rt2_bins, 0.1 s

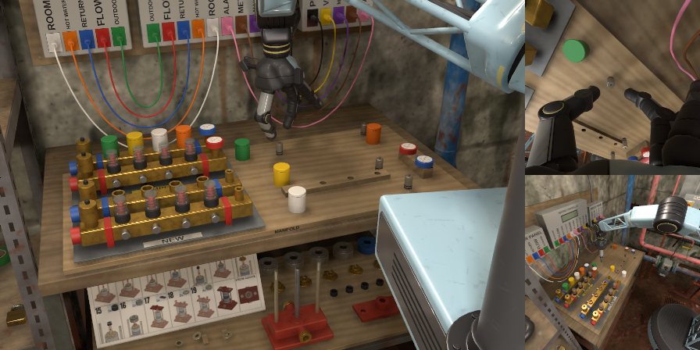R 899 257 88, 4 -3 -100, 75 -66 5, 42, tips 0 -34 175, 30 125 157, 0 31 178, -30 124 157. Camera -328 396 630, 88 -7 -48, -9 -100 -2

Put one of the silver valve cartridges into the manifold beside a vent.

0 127 129 124 128 128 128 189 128 130 128 128 128 128 128 125 128 128 128 128
